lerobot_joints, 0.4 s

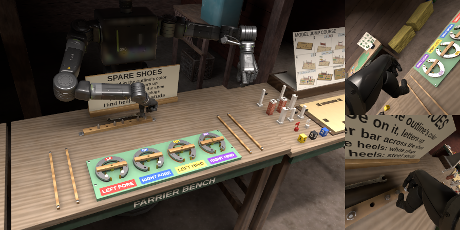R joints 67 26 -93 106 97 -60 -58, 272 16 42, 0 0 -100, -65 76 0, 10, tips 18 29 106, 18 65 108, 6 43 74, -10 40 66, -21 39 59. L joints 80 65 -59 92 83 -75 5, 522 364 302, 1 -1 -100, -94 34 -1, 14, tips 18 -26 106, 17 -68 108, 6 -43 74, -10 -40 66, -21 -39 60. Torso joints 381. Base. Camera 1396 -405 920, -72 37 -59, 40 91 7
{"right_j1.pos": 66.8, "right_j2.pos": 26.2, "right_j3.pos": -93.1, "right_j4.pos": 106.0, "right_j5.pos": 96.9, "right_j6.pos": -60.5, "right_j7.pos": -58.4, "right_grip.pos": 10, "right_thumb_x.pos": 17.8, "right_thumb_y.pos": 29.2, "right_thumb_z.pos": 106.3, "right_index_x.pos": 17.7, "right_index_y.pos": 64.9, "right_index_z.pos": 107.8, "right_middle_x.pos": 6.1, "right_middle_y.pos": 43.4, "right_middle_z.pos": 74.2, "right_ring_x.pos": -9.7, "right_ring_y.pos": 40.0, "right_ring_z.pos": 66.2, "right_little_x.pos": -20.9, "right_little_y.pos": 39.1, "right_little_z.pos": 59.4, "left_j1.pos": 79.7, "left_j2.pos": 65.1, "left_j3.pos": -58.5, "left_j4.pos": 91.9, "left_j5.pos": 83.0, "left_j6.pos": -74.7, "left_j7.pos": 5.0, "left_grip.pos": 15, "left_thumb_x.pos": 17.5, "left_thumb_y.pos": -26.2, "left_thumb_z.pos": 106.3, "left_index_x.pos": 17.4, "left_index_y.pos": -67.8, "left_index_z.pos": 107.8, "left_middle_x.pos": 6.1, "left_middle_y.pos": -43.3, "left_middle_z.pos": 73.9, "left_ring_x.pos": -9.6, "left_ring_y.pos": -40.3, "left_ring_z.pos": 66.0, "left_little_x.pos": -21.1, "left_little_y.pos": -39.2, "left_little_z.pos": 59.7, "t1.pos": 380.6, "forward.pos": 0.0, "left.pos": 0.0, "turn_left.pos": 0.0}

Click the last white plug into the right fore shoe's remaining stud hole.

{"right_j1.pos": 64.8, "right_j2.pos": 25.8, "right_j3.pos": -94.1, "right_j4.pos": 104.1, "right_j5.pos": 95.3, "right_j6.pos": -59.5, "right_j7.pos": -59.5, "right_grip.pos": 11, "right_thumb_x.pos": 17.7, "right_thumb_y.pos": 28.5, "right_thumb_z.pos": 106.7, "right_index_x.pos": 17.1, "right_index_y.pos": 65.5, "right_index_z.pos": 108.1, "right_middle_x.pos": 5.8, "right_middle_y.pos": 43.6, "right_middle_z.pos": 73.6, "right_ring_x.pos": -9.7, "right_ring_y.pos": 39.9, "right_ring_z.pos": 66.2, "right_little_x.pos": -21.1, "right_little_y.pos": 39.2, "right_little_z.pos": 59.2, "left_j1.pos": 79.6, "left_j2.pos": 65.1, "left_j3.pos": -58.5, "left_j4.pos": 91.9, "left_j5.pos": 83.0, "left_j6.pos": -74.7, "left_j7.pos": 5.0, "left_grip.pos": 15, "left_thumb_x.pos": 17.5, "left_thumb_y.pos": -25.8, "left_thumb_z.pos": 106.4, "left_index_x.pos": 17.3, "left_index_y.pos": -67.1, "left_index_z.pos": 107.8, "left_middle_x.pos": 5.7, "left_middle_y.pos": -43.4, "left_middle_z.pos": 73.6, "left_ring_x.pos": -9.7, "left_ring_y.pos": -40.4, "left_ring_z.pos": 65.4, "left_little_x.pos": -21.1, "left_little_y.pos": -39.2, "left_little_z.pos": 59.1, "t1.pos": 380.5, "forward.pos": 0.0, "left.pos": -0.1, "turn_left.pos": 0.0}
